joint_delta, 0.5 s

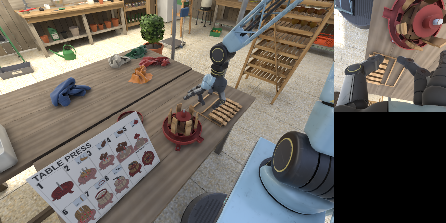R joints 74 24 47 132 -29 35 -18, 446 -249 206, 0 1 -100, 98 22 0, 36, tips 0 -30 176, 30 125 157, 0 29 178, -30 125 157. Torso joints 553. Camera 219 372 744, 46 -55 -70, -76 -65 2

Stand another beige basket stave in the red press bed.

R378524267495553403954499t500500500i500499500m500500500r500500500
